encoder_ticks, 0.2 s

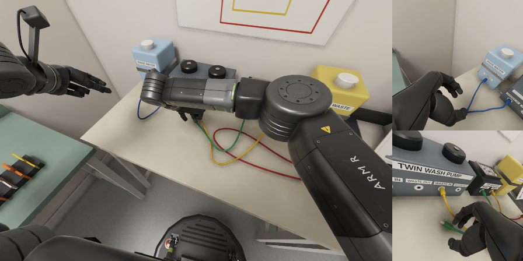R joints 99 -17 -99 66 -115 104 -44, 510 128 55, 10 7 -99, 60 -80 0, 28, tips 15 25 125, 24 68 125, 6 69 125, -10 40 66, -22 39 59. L joints 117 93 -89 133 66 -79 115, 439 377 213, 49 -41 -77, -51 -85 13, 29, tips 15 -25 125, 24 -69 126, 6 -69 125, -10 -40 66, -22 -39 59. Torso joints 207. Base. Head 12 46. Camera 134 20 483, 58 14 -80, 20 -98 -2
3177,1857,924,2799,736,3233,1548,28,15,25,125,24,68,125,6,69,125,-10,40,66,-22,39,59,3379,3104,1039,3563,2795,1152,3360,29,15,-25,125,24,-69,126,6,-69,125,-10,-40,66,-22,-39,59,207,0,0,2048,2179,2570

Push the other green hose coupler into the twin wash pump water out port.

3178,1862,924,2804,736,3234,1548,28,15,25,125,24,69,125,6,69,125,-10,40,65,-21,40,59,3379,3100,1040,3564,2795,1149,3365,29,15,-25,125,24,-69,126,6,-69,125,-10,-40,66,-21,-39,60,207,0,0,2048,2179,2569
